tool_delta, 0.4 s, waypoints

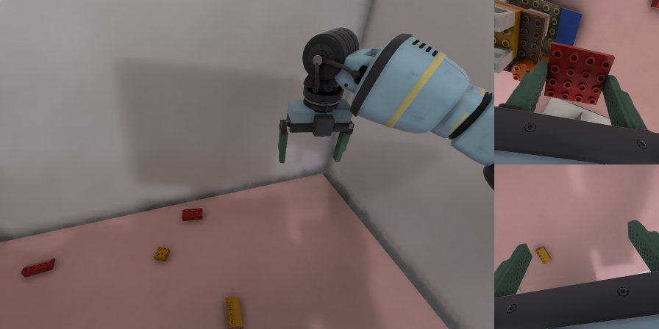R 136 320 419, 0 100 0, 100 0 3, 110. L -648 505 187, 1 100 1, 93 -1 36, 63. Base. Camera 635, 0 63 77, 100 0 0

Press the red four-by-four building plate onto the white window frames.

R500500500 L510404491500500507490
